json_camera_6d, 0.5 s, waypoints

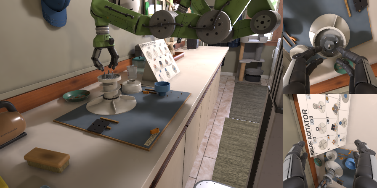R 176 -372 1158, -39 76 52, 79 56 -23, 126, tips 18 -74 147, 18 74 147, -18 74 147, -18 -74 147. L -168 -130 875, 3 93 36, -83 23 -52, 38, tips 19 27 147, 18 -28 147, -18 -26 146, -18 26 147. Base. Camera 1299, -3 -93 -36
{"right": {"position": [0.176, -0.372, 1.158], "rotation": [0.468, -0.327, 0.821, 0.794, 0.564, -0.227], "gripper": 0.126, "thumb": [0.018, -0.074, 0.147], "index": [0.018, 0.074, 0.147], "middle": [-0.018, 0.074, 0.147], "ring": [-0.018, -0.074, 0.147]}, "left": {"position": [-0.168, -0.130, 0.875], "rotation": [0.562, 0.279, -0.779, -0.826, 0.227, -0.515], "gripper": 0.038, "thumb": [0.019, 0.027, 0.147], "index": [0.018, -0.028, 0.147], "middle": [-0.018, -0.026, 0.146], "ring": [-0.018, 0.026, 0.147]}, "base": [0.000, 0.000, 0.000]}

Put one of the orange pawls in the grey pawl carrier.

{"right": {"position": [0.176, -0.372, 1.159], "rotation": [0.468, -0.326, 0.821, 0.793, 0.564, -0.228], "gripper": 0.126, "thumb": [0.018, -0.074, 0.147], "index": [0.018, 0.074, 0.147], "middle": [-0.018, 0.074, 0.147], "ring": [-0.018, -0.074, 0.147]}, "left": {"position": [-0.167, -0.140, 0.871], "rotation": [0.562, 0.276, -0.780, -0.827, 0.228, -0.514], "gripper": 0.038, "thumb": [0.019, 0.027, 0.147], "index": [0.018, -0.028, 0.146], "middle": [-0.018, -0.026, 0.146], "ring": [-0.018, 0.026, 0.147]}, "base": [0.000, 0.000, 0.000]}
